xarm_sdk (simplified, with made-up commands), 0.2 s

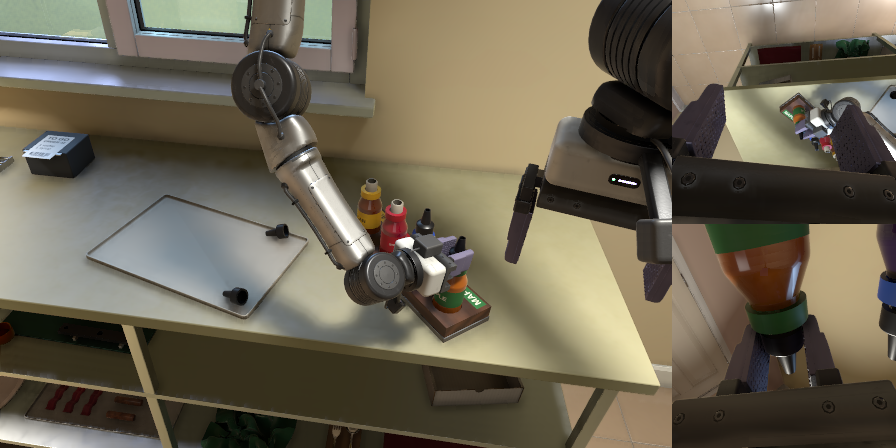R 157 105 161, -81 57 -13, -57 -82 0, 31. L 483 233 456, 0 0 -100, 0 -100 0, 94. Base. Camera 849 169 718, -74 -31 -60, -40 92 2
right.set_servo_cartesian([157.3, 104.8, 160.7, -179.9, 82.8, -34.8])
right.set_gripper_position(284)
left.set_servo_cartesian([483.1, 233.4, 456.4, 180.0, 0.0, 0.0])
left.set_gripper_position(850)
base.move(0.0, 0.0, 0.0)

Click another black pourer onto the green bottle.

right.set_servo_cartesian([156.9, 103.7, 163.0, -179.9, 81.4, -35.2])
right.set_gripper_position(173)
left.set_servo_cartesian([482.5, 233.6, 457.0, 180.0, 0.0, 0.0])
base.move(-0.1, 0.2, 0.0)
